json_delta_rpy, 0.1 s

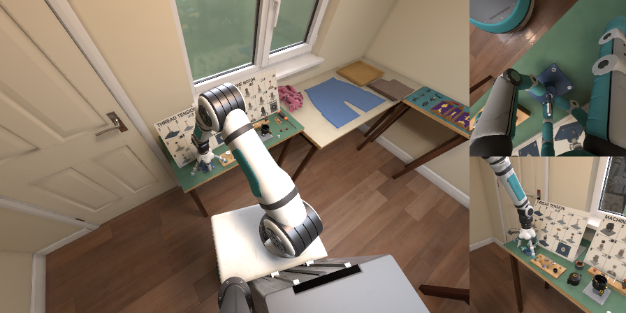R 550 207 29, 0 0 -100, 97 22 0, 24, tips 0 -20 132, 111 -36 131, 12 16 132, -12 16 133, -113 -37 129. Camera 11 171 906, 53 -14 -84, -24 -97 0

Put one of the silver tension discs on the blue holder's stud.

{"arm": {"position": {"x": 0.9, "y": 0.2, "z": 14.0}}}
